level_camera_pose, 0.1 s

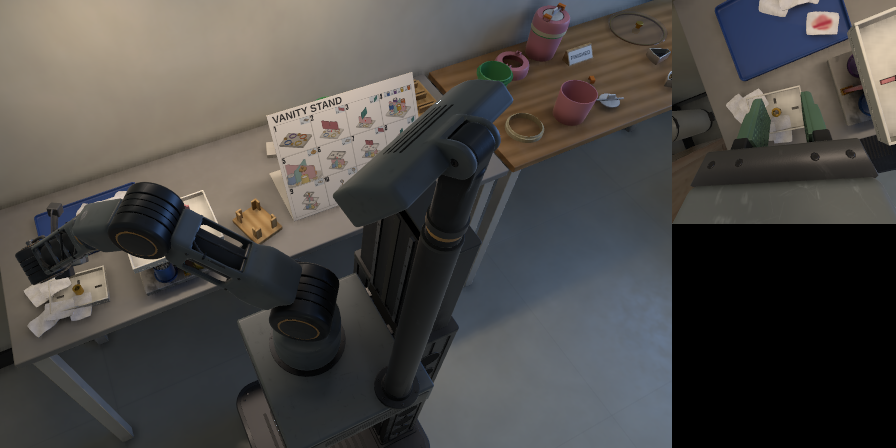R -590 1056 678, -17 77 61, 96 -1 27, 40. Base. Camera 1219, 1 81 59, 100 -1 0
R352764419483577561596499527040 B500500500

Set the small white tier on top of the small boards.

R347775418484577562597500525040
